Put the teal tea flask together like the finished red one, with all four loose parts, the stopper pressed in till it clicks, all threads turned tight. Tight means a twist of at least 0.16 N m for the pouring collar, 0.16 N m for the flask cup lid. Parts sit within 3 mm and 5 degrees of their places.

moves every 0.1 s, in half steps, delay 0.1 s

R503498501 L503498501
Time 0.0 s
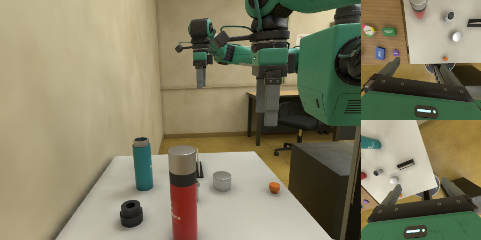C513 R522519475500600500520500598110e561484556 L543526360501600500521500598110e606470291

R503494501 L503494501
R504484502e499486498 L503482501e498484501
R504470502e500472500 L503468501e497470499
R504456502e499460498 L504456502e496458500
R503448501e498456497 L505448501e498454501
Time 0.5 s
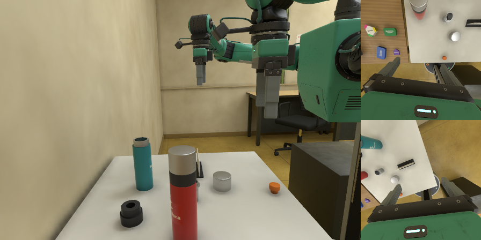C513 R522514475500600500520500598110e561481556 L542521360501600500521500598110e606467291

R503448501e498456497 L504448500e498454501
R503450501e499456498 L503450501e497454502
R502456503e499458498 L503456501e497456502
R502460503e499462498 L503458501e497460502
R504462502e499464498 L503462501e496462500
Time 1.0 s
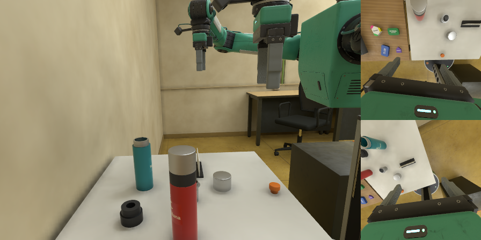C513 R521502475500600500520500598110e561468556 L543508360501600500521500598110e606455292

R503460501e499462498 L504462502e496460500
R503460501e499462498 L504458502e496458500
R504458502e499460498 L503456501e496458500
R504460502e500462500 L503460501e497460499
R504468502e500466500 L505468501e496464500
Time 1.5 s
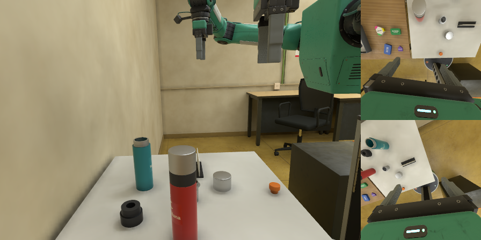C513 R522491475500600500520500598110e561458556 L542498360501600500521500598110e606444292

R503482501e497480499 L505482501e496478500
R501494502
hold
hold
hold
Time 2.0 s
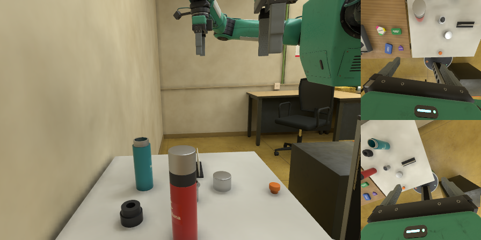C513 R521488475500600500520499598110e561453556 L543495360501600500521500598110e606439291

hold
L503498501
L500500500500498500500
L497506499503496501500
L495512499507494500500
L492518498509490499500
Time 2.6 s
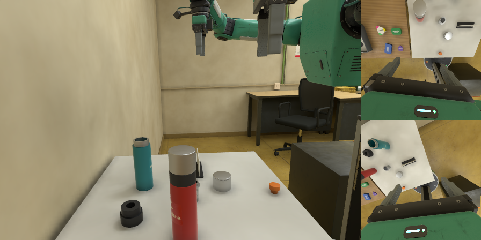C513 R521488475500600500520500598110e561453556 L542495360501600501519499598110e605440291

L489526497509488499500e493534492
L487532498511488498500e490544492
L482538501513486499500e490550492
L480546505515484498500e488560491
L478552510514484496500e480564493
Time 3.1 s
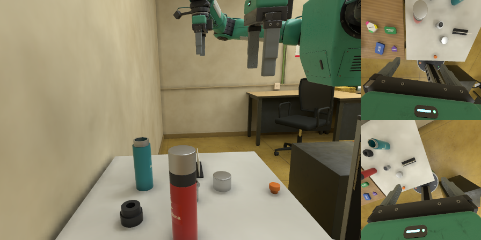C513 R521488475500600500520500598110e561453556 L538504359501599511508489599110e605449289

L477558516514484496500e473568497
L474566522515486494500e468572500
R504498502 L472568531515488494500
Re501502497 L472574540512488493500e457570509
L475574547510488494500e451566515
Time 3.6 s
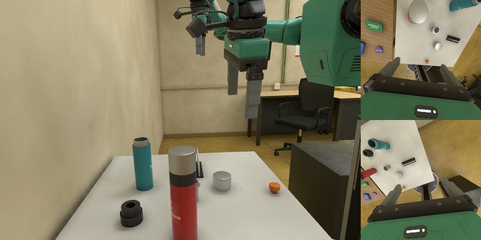C513 R521488475500600500520500598110e561453556 L530521364504597526493475596110e598466289

L471576557509490495500e440564524
L475578561506494494500e436556529
L477574564503496494500e431546533
L480572568500498496500e427536538
L481572567498500497500e427526541
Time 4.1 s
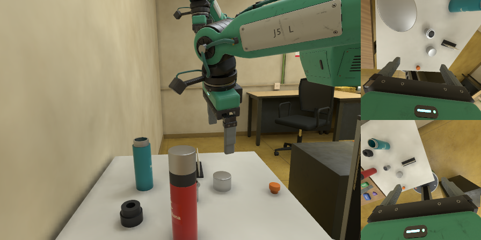C513 R521488475500600500520499598110e561453556 L522542378508594533484469594110e583481295

L483566561495502499500e429518542
L485562557490504499500e424512549
L487556552488504500500e427502550
L485552541488504503500e433492548
L484546532487504505500e438484548
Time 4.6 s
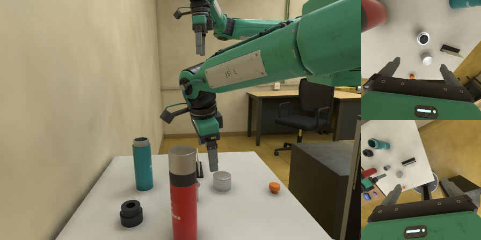C513 R521488475500600500520500598110e561453556 L517561395512596527485475596110e563485307

L482540525485506506500e442482548
L481534516483506507500e447480548
L482528508484506509500e454476543
L480522502484504509500e459474540
L479518496486504508500e466476536
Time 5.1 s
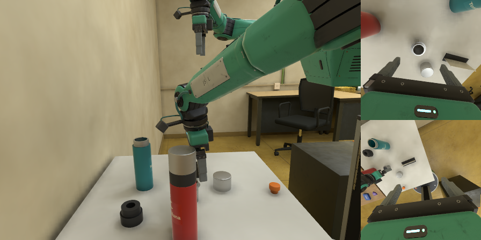C513 R521488475500600500520499598110e561453556 L512572400507599513491488599110e549480319

L481512495488504507500e469474534
L483508494490504506500e475476529
L485504495491502505500e481484523
L491502496493502504500e487492517
L496500498e491496512
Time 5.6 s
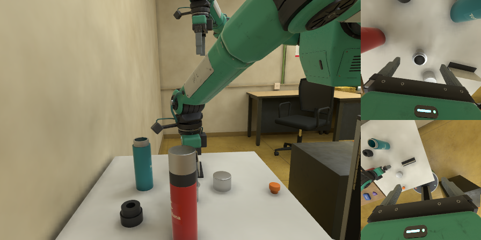C513 R521488475500600500520500598110e561453556 L506576399502600502495498600110e542473326

L500498500499500503500
hold
hold
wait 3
L504496502
hold
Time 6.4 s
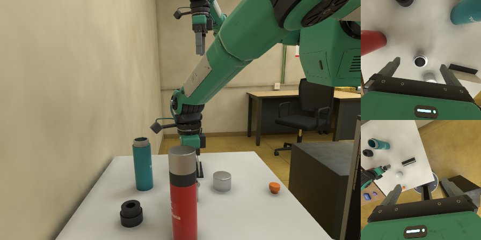C513 R521488475500600500520500598110e561453556 L505576398500600501495499600110e541472327

hold
hold
R498510497498500501482e500488496 L503498501498500501460
R488526491499498503500e500486496 L503498501498500501460
R474548483496492509500e494510494 L504498502500500500466
R461568474492484518500e489534490
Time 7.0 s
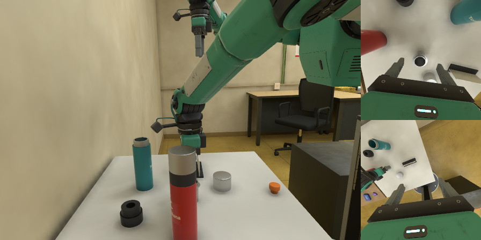C513 R520491474499600500519500598092e561451555 L505576398500600500495500600079e541472327

R453582467488474530500
R446586464482466541500
R446582464481462546500
R451580464480460549500
R452578461480460549500 L503498501
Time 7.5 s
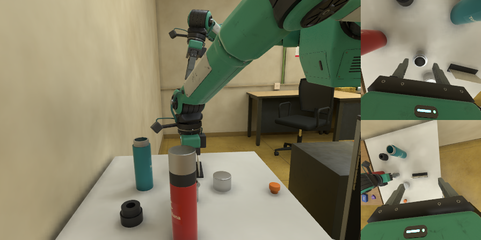C513 R506512464473595485492513599092e561464557 L505576398500600500495500600066e541472327

R450576462479460547500
R452576461479460547500
R452578461480460549500
R454576462479462547500
R458574460479462547500
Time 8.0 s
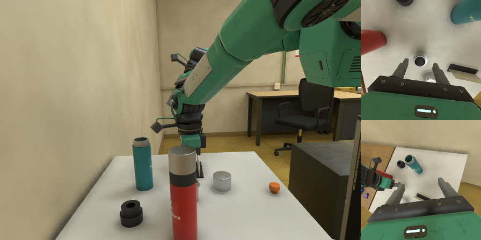C513 R492534453448572454449517584092e565487560 L506576398500600500495500600066e541473327

R459576454479460547500
R459574450481462546500
R460570447483470538500
R466560450487480526500
R476544463495490515500
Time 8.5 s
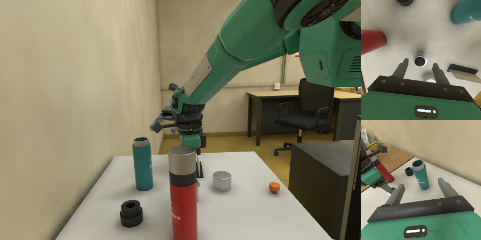C513 R480554440446540425420504560092e563501551 L506576398500600500495500600066e541473327

R488524479499498505500
R495510491
R499504498
R501500502500500500500
hold
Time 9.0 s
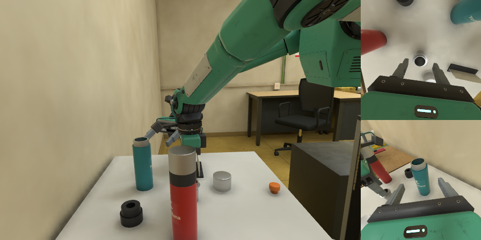C513 R476562434447534422417500556092e560503541 L506576398500600500495500600066e541472327

hold
R504498500
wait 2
R505496501
R506496503
hold
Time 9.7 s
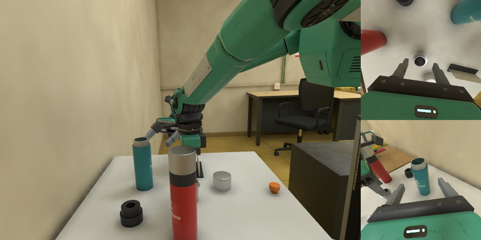C513 R476562434448534422417500556092e560503541 L506576398500600500495500600066e541473327

hold
hold
R499502494 L504504500
R493510483 L506512499
R482522469 L506522499
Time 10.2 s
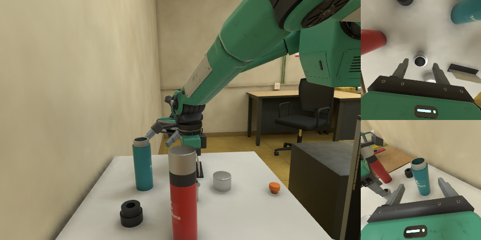C513 R476562433448534422417500556092e560503541 L506577398500600500495500600066e541473327

R474530460 L504526500
R470536453 L503520501
R470538453 L503514501
R475534457
R480528466
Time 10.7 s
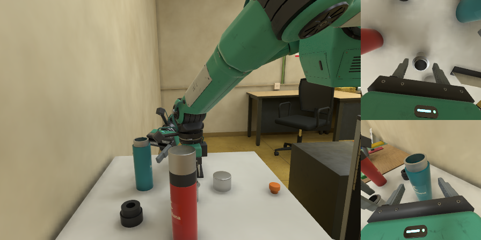C513 R468572422448534422417500555092e555504521 L506583398500600500495500600066e541476328

R487518478
R492508486500500500460 L503498501500500500464
R500502496500500500460
R503498501501502502460
R504498502500502500479
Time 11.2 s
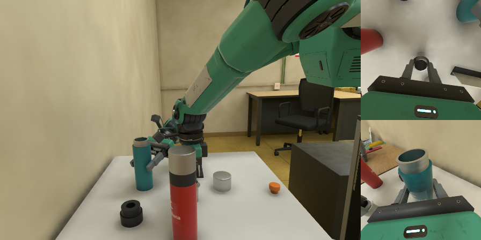C513 R464576417448534422417500555057e555506507 L506583398500600500495500600037e541476328

R505498501500500500500
hold
L501494502
L501484502
L504470502e498482501
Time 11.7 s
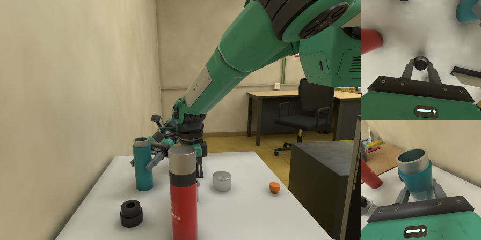C513 R464576417448534422417500556057e555506508 L506582398500600500495500600037e541476328

L502444503498498501500
L496420505498496501500
L479402515500492504500
L461394528500486507500e493456511
L450390534497482511500e485450523
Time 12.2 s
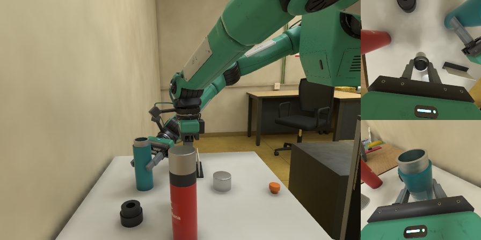C513 R464576417448534422417500556057e555506507 L503563400497600500490500600037e542468325

L445392537497482511500e482454529
L445394537497482511500e482460532
L443400538497482511500e480460537
L435420543497482511500e471470554
L429444549498484508500e465480567
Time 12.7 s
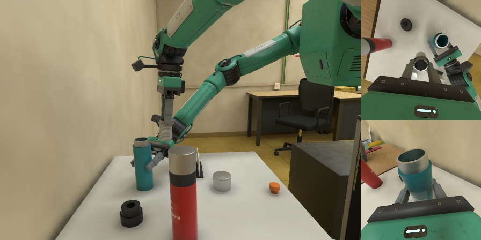C513 R464576417448534422417500556057e555506507 L487536409488599497474500596037e538456332

L427472550497488506500e466490569
L432492547499492505500
L453510535
L473520521
L487524510
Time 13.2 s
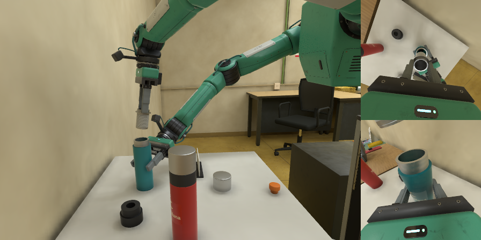C513 R464576417448534422417500556057e555506507 L470532420485599494466501594037e530454349

L495520503
L501512502
L504506502
hold
hold
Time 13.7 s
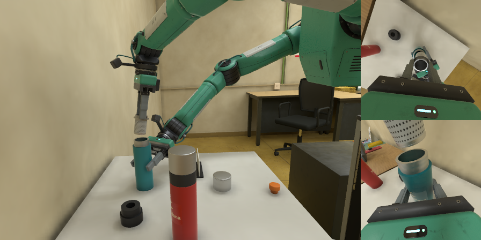C513 R464576417448534422417500556057e555506508 L469537421484599494466500594037e529457351

hold
L505506497499500503500
L506514494
L506518494
L503516498
L503518501502500499500
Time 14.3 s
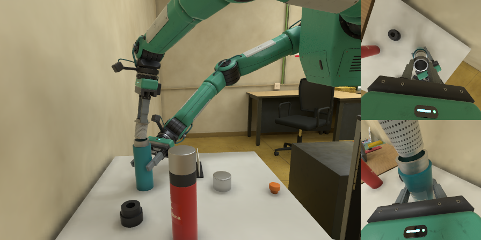C513 R464576417448534422417500556057e555506508 L469541420483598494466500594037e529458350

L502520503502500496500
L498520501505500485500e493516516
L495520499507500477500
L495526499508500479500
L497532499505500488500
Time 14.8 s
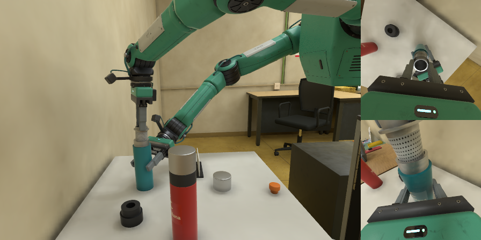C513 R464576417448534422417500556057e555506507 L468546420495600498466500594037e528462352

L499530498501500495500
L501526502
L503518501
L503510501
hold
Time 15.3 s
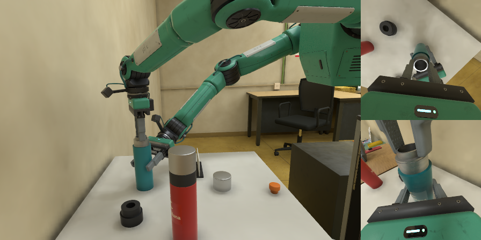C513 R464576417448534422417500556057e555506507 L468554419499600500466500594037e527468354

hold
L503498501
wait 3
L503498501500500500519
hold
hold
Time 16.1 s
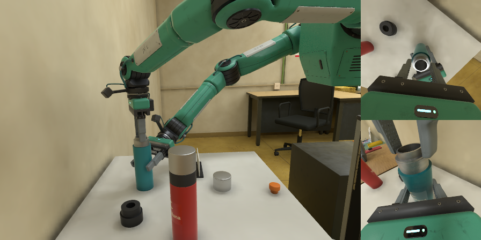C513 R464576417448534422417500556057e555506507 L468554419500600500466500594056e527468354

hold
L502494503
L503484501
L501472490500492500500
L500462465500478500500
L497466437500462500529
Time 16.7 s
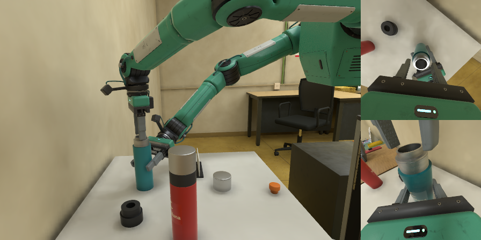C513 R464576417448534422417500556057e555506507 L467551419500600500463500593056e528467353

L495488408500440500500e524490446
L494518395500424500500e526506445
L493550397500418500500e520526456
L495574408500420500500e517536469
L496584414500420500500e515538477
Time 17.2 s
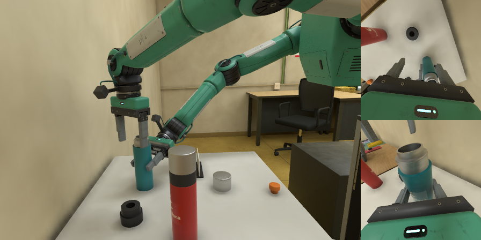C513 R464576417448534422417500556057e555506508 L466552395500600500419500559085e534466339

L498582429501430502500e507540489
L498578450501452502500
L500570472498474501500
L500546493498490501500
L503524501
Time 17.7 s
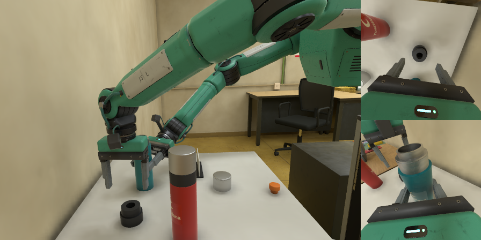C513 R464576417448534422417500556057e555506508 L464574378500600500400500508085e536477336

L503510501
hold
hold
hold
L505508501
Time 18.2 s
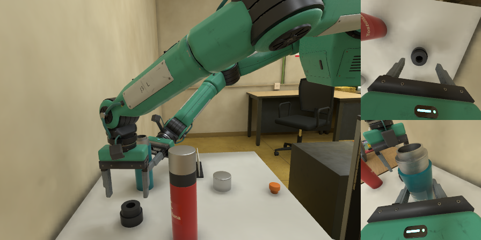C513 R464576417448534422417500556057e555506508 L464578378499600500400499508085e536479337

L507520500
L509538499
L507552500502500499500e494534522
L507556500e489534529
L503550501e493534527
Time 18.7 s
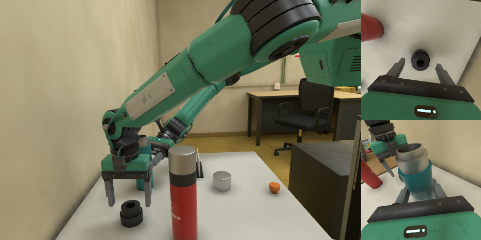C513 R464576417448534422417500556057e555506508 L465586378500600500400500508085e536483338

L503534501
L503520501498500501460
L501506502498500501460
L504500502500500500460
L503498501500500500480
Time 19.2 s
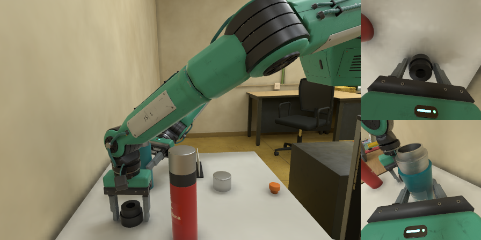C513 R464576417448534422417500556057e555506508 L465595378500600500400500508060e535488342

L503496501
L504484502
L501466502
L502434503500498500500
L502408508497494499500
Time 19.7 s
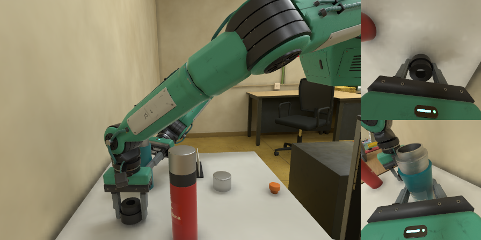C513 R464576417448534422417500556057e555506507 L465592378500600500400500508057e535487341

L503392528494484501500e492436498
L506386550491476501500
R504498502 L505380564490472499500
L505386564489470497500
L505386564489470497500e480446542
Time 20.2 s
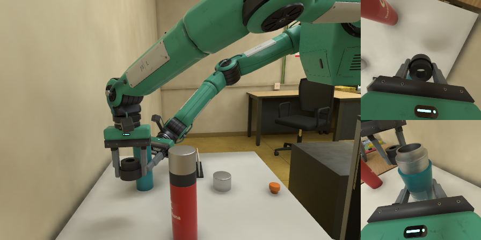C513 R464576417448534422417500556057e556506507 L466565387500600495400499491057e534470339

L507392568489470497500e476448554
L509416578489474497500e472462567
L508446588491478496500e470478580
L507476591494484497500
L505500580497490499500
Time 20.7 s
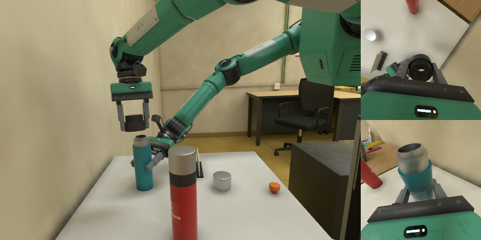C513 R464576417448534422417500556057e555506507 L467541407505599485406500466057e528458353

L506518557
L504526530500498500500
L504524514
L504520507
L503512505
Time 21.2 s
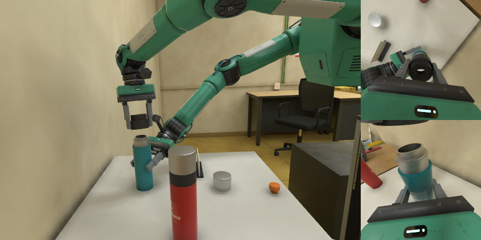C513 R464576417448534422417500556057e555506507 L468545419507598484408500461057e525461364

L502504503
hold
hold
L502512503
L500524504
